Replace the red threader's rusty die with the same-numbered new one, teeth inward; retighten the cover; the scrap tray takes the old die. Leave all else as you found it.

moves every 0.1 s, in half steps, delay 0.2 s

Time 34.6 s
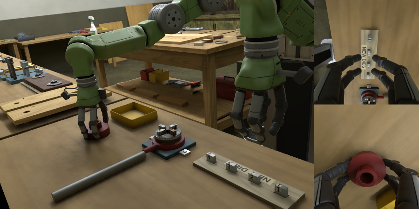C520 R442594461501600500512500599070t519457646i518543646m482543646r482457646e509516498 L546566379500600500421500438024t518520647i518480647m482480647r482520646e601525430

Rt500499500i500501500m500501500r500499500
Rt500497500i500503500m500503500r500497500
Rt499493500i500507500m500507500r500493500
R502498501
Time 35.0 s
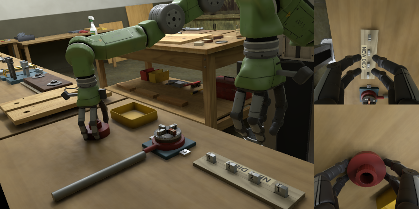C520 R443594461501600500512500599076t519454646i518546647m482546647r482454647e509516498 L546566379500600500421500438024t518520647i518480647m482480647r482520646e601525430

Rt500497501i500504500m500504500r500497500
Ri500501500m500501500
Rt500501500
hold
hold
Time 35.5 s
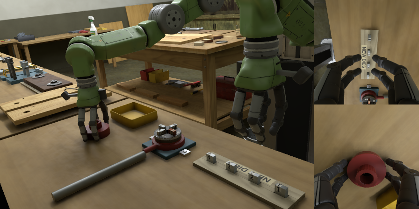C520 R443594461501600500511500599087t519449647i518552647m482552647r482448647e509516498 L546566379500600500421500438024t518520647i518480647m482480647r482520646e601525430

R504476502501500503500e504510500
R504452502t500502500i500498500m500497500r500502500
R504428500502510501500t500508500i500492500m500492500r500508500
R511414494500522500500t500511500i500488500m500488500r500511500
R541428478500530500500t500510500i500488500m500488500r500511500
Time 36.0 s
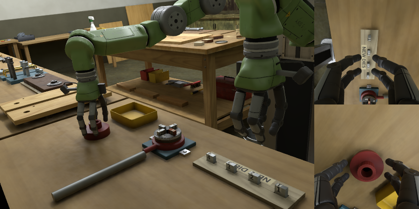C520 R443589461499600500511500599087t518449646i518552647m482551647r482448647e511518499 L546566379500600500421500438024t518520647i518480647m482480647r482520646e601526430

R574454460501532498500t500506500i500488500m500488500r500512500
R592480446501532498500t500504500i500488500m500488500r500512500
R598494442501530498500t500507500i500488500m500488500r500512500
R601500441501530498500t500511500i500488500m500488500r500512500
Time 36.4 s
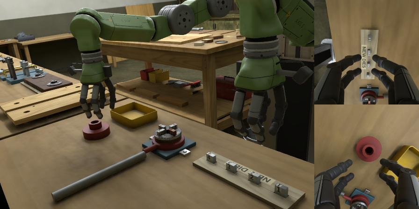C520 R453574455499600500533501594060t518461646i518537647m482537647r482462647e517517498 L546566379500600500421500438024t518520647i518480647m482480647r482520646e601525429

R598500442501528498500t500512500i500488500m500488500r500513500
R598500442499528497500t500512500i500495500m500495500r500506500
R598500442498528499500t500507500i500495500m500495500r500506500
R597500444500528500500t500505500
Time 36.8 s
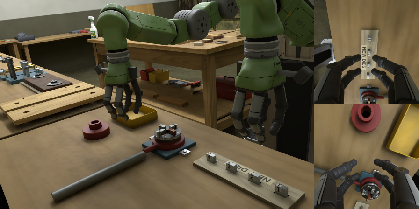C520 R474574442499600501553500585034t518473646i518523647m482523647r482477647e528523495 L546566379500600500421500438024t518520647i518480647m482480647r482520646e601525429

R594500445501528498500t500502499i500494498m500495498r500506498
R589500447499528497500t500511497i500483494m500483494r500517494
R581500454498524499500t500502500i500497499m500497499r500503499
R563500465498518499500t500507498i500490497m500490497r500510497
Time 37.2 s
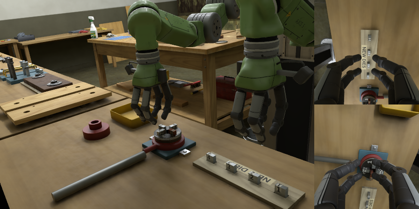C520 R492574431499600501568500573025t518479646i518520647m482520646r482481647e538526492 L546566379500600500421500438024t518520647i518480647m482480647r482520646e601525429

R541500478499512497500t500496502i500509503m500509503r500491503
R520498490501506498500
R507498499500502500500
hold
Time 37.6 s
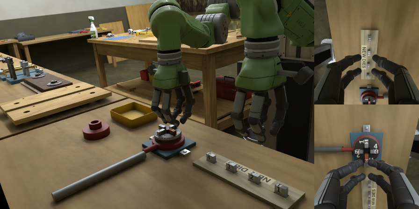C520 R506575422500600500578500562013t518484645i518513645m482513645r482487645e543527489 L546566379500600500421500438024t518520647i518480647m482480647r482520646e601525429

hold
R498512504498500499500
R498526504
R498530504
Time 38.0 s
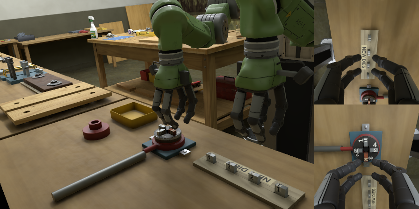C520 R506575422499600500578500562022t518481647i518519646m482519646r482481646e544527488 L546566379500600500421500438024t518520647i518480647m482480647r482520646e601525429

R499526502t500503500i500498500m500498500r500502500
R499522502t500505500i500496500m500496500r500505500
R499518502t500505500
R501510503t500505500i500496500m500496500r500505500
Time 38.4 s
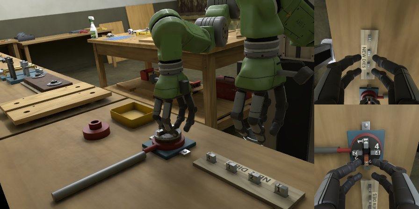C520 R506581422500600500579500562020t518482647i518519646m482519646r482482646e543530489 L546566379500600500421500438024t518520647i518480647m482480647r482520646e601525429

Rt500505500i500496500m500496500r500505500
Rt500505500i500496500m500496500r500505500
Rt500505500i500496500m500496500r500505500
Rt500501500i500500501m500496500r500505500
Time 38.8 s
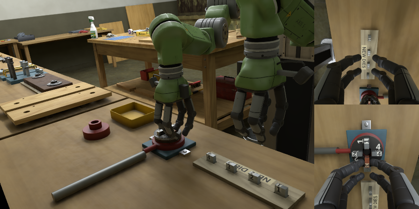C520 R506583422500600500578500562011t518488647i518515646m482515646r482487647e544530489 L546566379500600500421500438024t518520647i518480647m482480647r482520646e601525429

Rt500500499m500496500r500505500
Ri500500499m500495500r500505500
Rm500495500
Ri500501500m500495500
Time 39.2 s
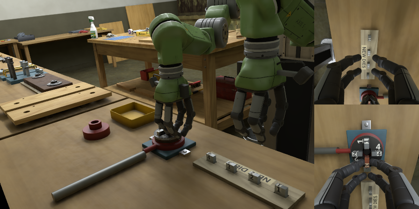C520 R506583422500600500578500562008t518489647i518513647m482509646r482493647e544530489 L546566379500600500421500438024t518520647i518480647m482480647r482520646e601525429

R501500503t500512494i500482492m500483491r500518490
Rt500524486i500465479m500467477r500534476
Rt500533478i500455466m500458463r500544461
Ri500457468m500459465r500543463
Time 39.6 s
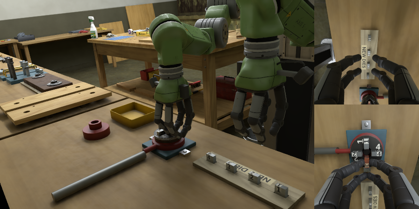C520 R506583422500600500578500562007t518490646i518512646m482506647r482495647e544531489 L546566379500600500421500438024t518520647i518480647m482480647r482520646e601525429

Rt500531479r500542464
Rt500531480m500460467
R501496503
R501488503
R501480503
R501470503
R501462503
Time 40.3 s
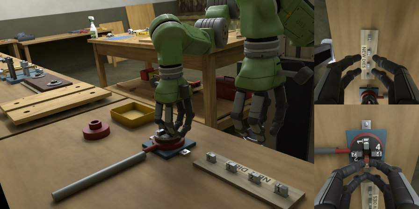C520 R506583422500600500578500562003t518492645i518510645m482505645r482496646e544531489 L546566379500600500421500438024t518520647i518480647m482480647r482520646e601525429

R501458503500500500500
R501460503
R501478503
R501492503
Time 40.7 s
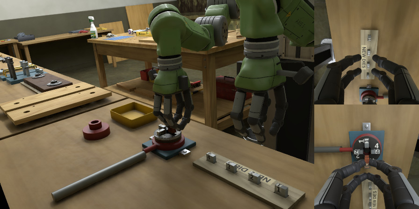C520 R506577422500600499578501562003t518492645i518511645m482505645r482496646e543528489 L546566379500600500421500438024t518520647i518480647m482480647r482520646e601525430

hold
hold
hold
hold
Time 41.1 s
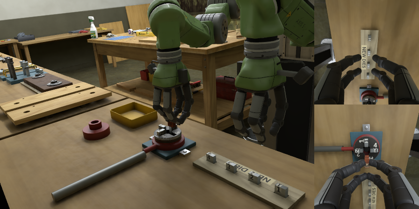C520 R506574422500600500578500562003t518492645i518511645m482505645r482496646e543527488 L546566379500600500421500438024t518520647i518480647m482480647r482520646e601525429

hold
R503500504
hold
R501498503
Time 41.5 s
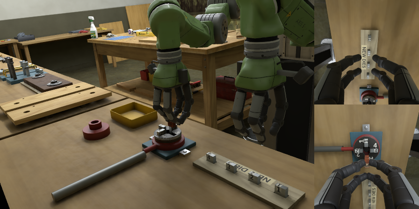C520 R506574422500600500578500562003t518492645i518511645m482505645r482496646e543527488 L546566379500600500421500438024t518520647i518480647m482480647r482520646e601525429

hold
hold
R492496523500496500500 L489506515
R478494547500490500500 L476516528
R462494573500482500500 L460524543500500500500
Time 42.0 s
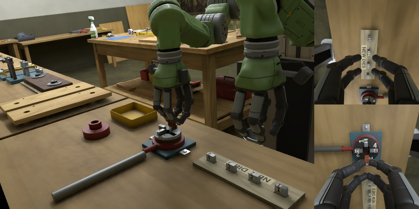C520 R506574422500600500578500562003t518492645i518511645m482505645r482496646e543527488 L546566379500600500421500438024t518520647i518480647m482480647r482520646e601525429

R450494592500478500500 L449532553
R445494602500476500500 L448540555
R444496606502474501500 L456544546
R443498608502472501500 L475542530
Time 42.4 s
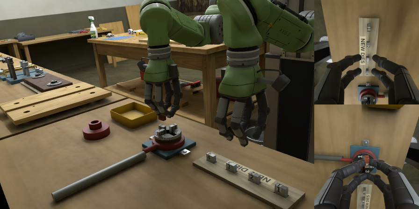C520 R498573436500600499571500571003t518492645i518511645m482505645r482496646e543528497 L538572387500600500421500438024t518520647i518480647m482480647r482520646e598529431

R445502607502474501500 L492534512
R446504605502474501500 L501520503
R446504605502474501500
R446506601502474501500
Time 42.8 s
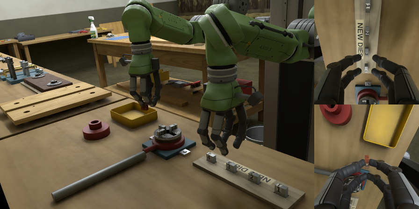C520 R486573459500600499556501583003t518492645i518511645m482505645r482496646e542529509 L532581393500600500421500438024t518520647i518480647m482480647r482520646e596533433

R451512590502476501500
R468522558502480501500
R487530527500486500500
R498520510
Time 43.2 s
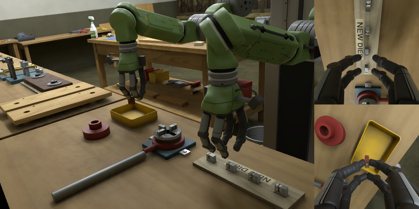C520 R474575480500600499539500592003t518492645i518511645m482505645r482496646e541528516 L532582394500600500421500438024t518520647i518480647m482480647r482520646e596534433

hold
R503498499502500501500
R503498499
hold
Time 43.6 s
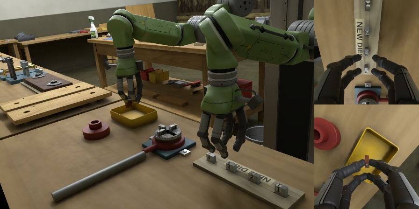C520 R472579484500600499533500594003t518492645i518511645m482505645r482496646e541530518 L532582393500600500421500438024t518520647i518480647m482480647r482520646e596534433

hold
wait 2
R503498499
hold
hold
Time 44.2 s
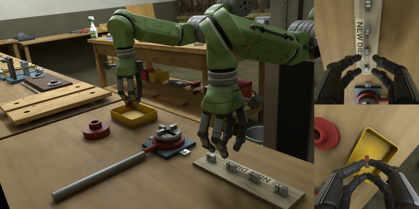C520 R472579483500600500533500594003t518492645i518511645m482505645r482496646e541529518 L532582393500600500421500438024t518520647i518480647m482480647r482520646e596534433

hold
R502516501t500527484i500461473m500464472r500539470 L502514501500498500500
R502532501t500524486i500464477m500467476r500536474 L503528499
R502542501t500522488i500466479m500469479r500533477 L503530499
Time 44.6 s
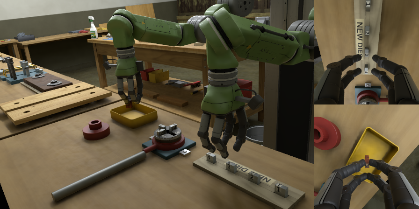C520 R472579483500600500533500594003t518492645i518511645m482505645r482496646e541529517 L532582393500600500421500438024t518520647i518480647m482480647r482520646e596534433

R502542501t500517492i500474487m500476486r500526485 L503526499t500497500i500503500m500503500r500497500
R502532501499500502500t500506498i500491497m500491496r500509496 L502522501t500495500i500505500m500505500r500495500
R502518501t500500499i500501500m500499500r500499500 L502516501t500495500
R502508501t500499500m500501500 L502508501t500495500i500505500m500505500r500495500
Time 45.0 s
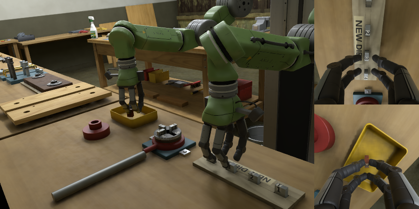C520 R472588483501600500533500594004t518491646i518511646m482505645r482496646e541533518 L532589393500600500422500438022t518519647i518481647m482481647r482519647e597536433

Rt500499499i500501499m500501499r500499499 Lt500495500i500505500m500505500r500495500
Rt500498499i500501499m500502499r500499499 L502500501t500495500i500505500m500505500r500495500
Rt500494500i500505500m500507500r500494500 Lt500495500i500505500m500505500r500495500
Rt500492501i500508501m500509501r500490501 L502500501t500499500i500501500m500505500r500495500
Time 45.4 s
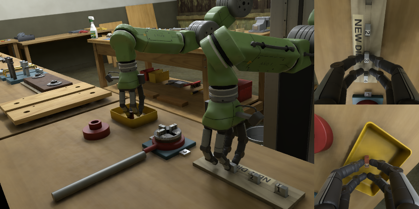C520 R472590483500600500533500594008t518489646i518513646m482507646r482493646e541534518 L532590393500600500422500438011t518513647i518486647m482486647r482514647e597537433

Rt500494501i500506501m500508501 Lm500505500r500495500
Rt500498501i500502501m500505501 Lt500501499i500500499m500505500r500495500
Ri500499500m500503500r500497500 Lt500494497i500509496m500506497r500494497
Lt500486494i500519491m500516491r500484491
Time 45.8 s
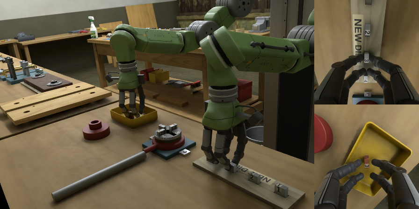C520 R472590483500600500533500594022t518482646i518520646m482516646r482484647e541534518 L532590393500600500422500438008t518512647i518487647m482493647r482507647e597537433

Rm500501500 Lt500479490i500528485m500525484r500475484
R502488501t500495500i500505500m500506500r500494500 L502490501t500479489i500529484m500526484r500474484
R502470501500498500500t500494500m500506500r500493500 L502474501500498500500t500480490r500475485
R498450499500490500500t500495500r500495500 L502462501500484500500m500525485
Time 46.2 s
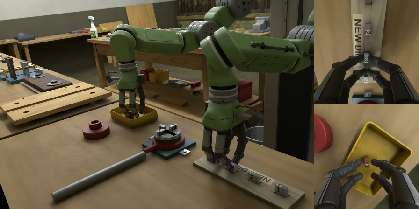C520 R472590483500600500533500594021t518482647i518519646m482518646r482482647e541534518 L532591393500600500422500438004t518509646i518489646m482495645r482505645e597537433

R492432494500474500500t500493500i500508500m500508500r500492500 L502458501500458500500i500529484
R473440478500462500500t500489500i500512500m500512500r500488500 L502456501500436500500
R444468458500456500500t500484500i500516500m500516500r500484500 L500452500500422500500
R423492442501454498500t500482500i500518500m500518500r500482500 L496454503501414498500
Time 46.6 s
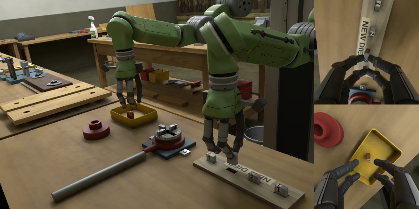C520 R471579482500600500520500598036t518474647i518526646m482526646r482474647e540530517 L532583393500600500437500422004t518509646i518489646m482495645r482505645e597535433

R414502438500454500500t500482500i500519500m500519500r500481500 L491460509501412498500
R420502440499458502500t500483500i500518500m500518500r500482500 L485472517500412500500
R430502447499464502500 L478482527500412500500e483492503
R444500458498470504500 L475488535500412500500e482488505
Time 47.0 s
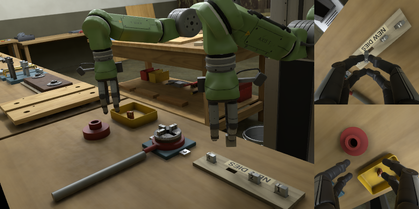C520 R454577470501600501486499599079t518452647i518547647m482547647r482453647e524521508 L530574394500600500496500400004t518509646i518489646m482495645r482505645e594534432

R463498471496478503500 L472494540500412500500e480494506
R479498484497488501500 L470498541500412500500
R491498496499496502500 L468498540500412500500e477498507
L468498540500412500500e479492508
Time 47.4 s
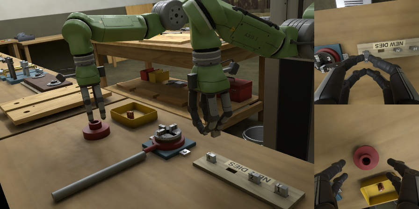C520 R443577462501600500467500594096t518444647i518556647m482556647r482445647e511513500 L524572402500600500558500418004t518509646i518489646m482495645r482505645e591533434

L468498540502412501500
L469498538501410503500
L469498538499412502500e474502508
L469498538500412500500
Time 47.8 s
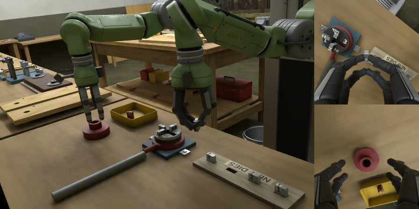C520 R443578461500600500466500594096t518444647i518556647m482556647r482444647e510512499 L517572410501600500596499471004t518509646i518489646m482495645r482505645e587532435

L469498538500412500500
L472502536499418502500
L477508531499428502500
L484518524502450501500
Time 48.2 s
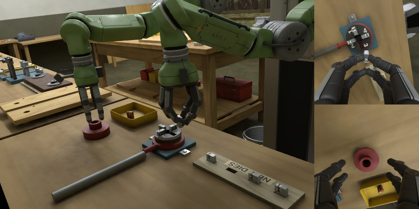C520 R442578461500600500466500594096t518444647i518556647m482556647r482444647e510512499 L510572417501600500596499528004t518509646i518489646m482495645r482505645e581533437

L495526511502476501500
L501524503499492502500
L504510502499498502500
hold
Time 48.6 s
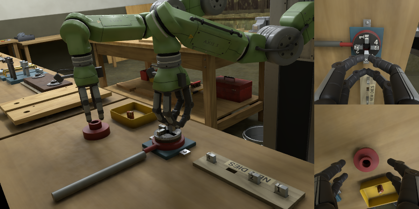C520 R442578461500600500466500594096t518444647i518556647m482556647r482444647e510512499 L506577422501600500579499562004t518509646i518489646m482495645r482505645e578536439

L503498499
R503498499
hold
hold
hold
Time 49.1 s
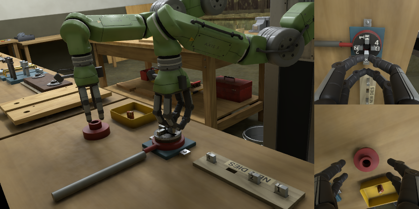C520 R442578461500600500466500594096t518444647i518556647m482556647r482444647e510512499 L506578423500600500578500562004t518509646i518489646m482495645r482505645e578537439

L504498500
hold
L505498498
R504498502
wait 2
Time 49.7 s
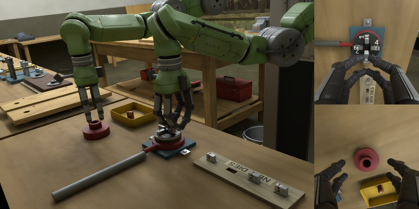C520 R442578461500600500466500594096t518444647i518556647m482556647r482444647e510512499 L506578422500600500579500562004t518509646i518489646m482495645r482505645e579537439

R504518500t500501500i500499500m500499500r500501500 L502504501
R504540502499500502500t500504500i500497500m500497500 L502508501502500501500
R504552502t500504500i500496500m500496500r500503500 L504512502
R502552501t500511500i500486501m500486501r500513501 L503514499
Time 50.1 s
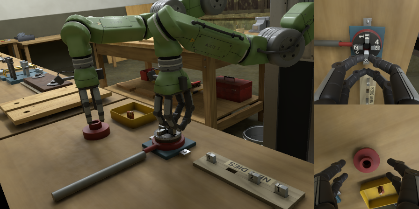C520 R443581461500600500466500594095t518444647i518556647m482555647r482445647e510513499 L506579422500600500578500562004t518509646i518489646m482495645r482505645e579537439

R504546502t500499500i500499500m500499500r500500499 L503518499
R504536502t500506500i500488500m500488500r500511500 L502518501
R504520500t500496499i500505499m500506499r500496499 L504510502
R503504499
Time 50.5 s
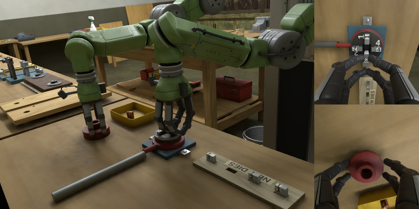C520 R443591461500600500466500594082t518450647i518548647m482548647r482451647e510516499 L506583422500600501578499562004t518509646i518489646m482495645r482505645e579538439

Rt500496500i500508500r500494500
R502498501t500504500i500497500m500496500r500503500
Rt500510500i500488500m500488500r500511500
Rt500513500i500489500m500488500
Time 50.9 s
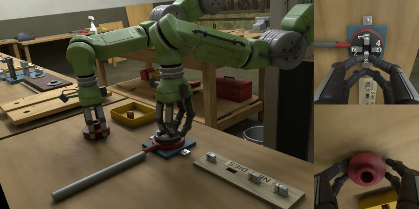C520 R443593461500600500466500594087t518448646i518551647m482552646r482449647e510517499 L506583422500600500578500562004t518509646i518489646m482495645r482505645e580539439

Rt500500501i500499500m500499500r500501500
Rt500507500i500490500m500488500r500511500
Rt500516498i500477497m500476497r500523497
Rt500522496i500468494m500468494r500532494
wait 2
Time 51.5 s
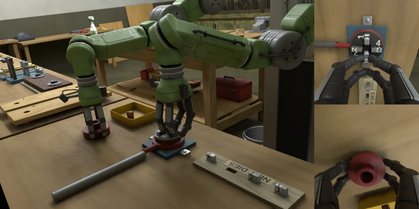C520 R443593461500600500466500594073t519455647i518544647m482544647r482455647e510517499 L506583422500600501578500562004t518509646i518489646m482495645r482505645e580539439

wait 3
Rt500532493i500454486m500454486r500546486 Lt500490495i500515493m500513493r500487493
R502496501498500499500t500542487i500442476m500441475r500558476 Lt500501500i500501500m500501500r500499500
Rt499543486i500441475m500441474r500559475 Li500499500m500499500r500501500
R502494501500498500500m500441474r500559475 Lt500501500i500498500m500499500r500501500
R504476502500492500500i500441474 Lt500501500i500498500m500498500r500502500
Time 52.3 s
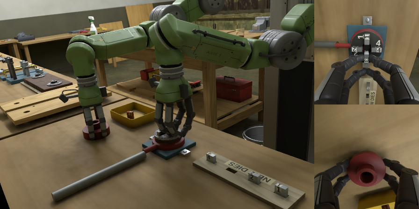C520 R443593461500600499466501594070t520457646i518543647m482543646r482456646e510517499 L506583422500600501578500562006t518510646i518488646m482494646r482506646e580539439

R507454499500486500500 L504496502t500503500i500497500m500498500r500502500
R519430491500474500500 L504480502t500509500i500491500m500490500r500510500
R540420481500464500500 L505458498m500490500
R567436465500460500500 L517440483t500505500i500496500r500509500
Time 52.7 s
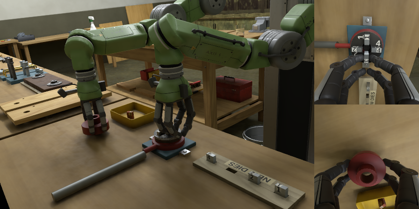C520 R443589461500600499461501592070t519457646i518543646m482543646r482457646e510516499 L506583422500600501578500562010t518512646i518486646m482492646r482508646e580539439

R594466451500460500500 L533436467m500495501r500505501
R606482444501460498500 L553452443
R607486442503462499500 L570476422
R607488442502462501500 L577488410
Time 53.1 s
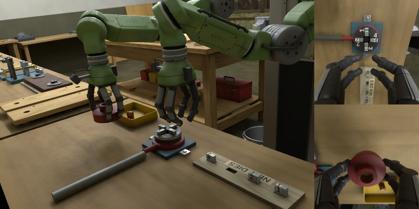C520 R455577455500600499437501578070t519457646i518543646m482543646r482457646e520517499 L509572419500600500578500562024t518519646i518480646m482482646r482518646e580535438

R606490444500462500500 L577492410
R603488445499462497500 L578490415
R601490446499462497500 L577490417
R594492451501464498500 L571490419
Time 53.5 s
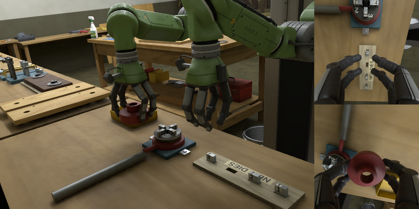C520 R478575442499600500418499557070t519457646i518543646m482543646r482457646e533519497 L524568401499600501578500562023t518519646i518480646m482481647r482519647e589534433

R580496460500468500500 L566492425
R551510475498476499500 L551492442
R523522489499484497500 L535494463
R507518499501492498500 L517496483
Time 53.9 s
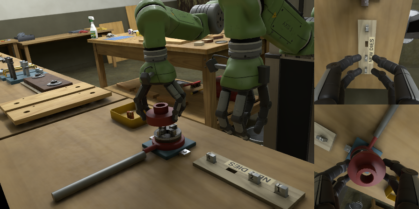C520 R497574431500600500406500533070t519457646i518543646m482543646r482457646e542520495 L540567383499600501578500562023t518519646i518480646m482481647r482519647e596532428

hold
hold
R500496504498500499500
L503498504
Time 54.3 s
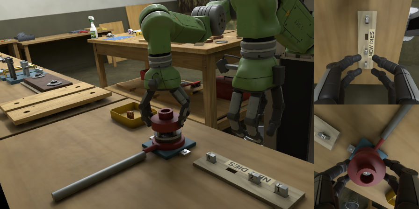C520 R500577430500600500403500526070t519457646i518543646m482543646r482457646e543521494 L544566378500600501579500562023t518519646i518480646m482481647r482519647e598531426

hold
hold
hold
L498498504
R498498504 Le508462511
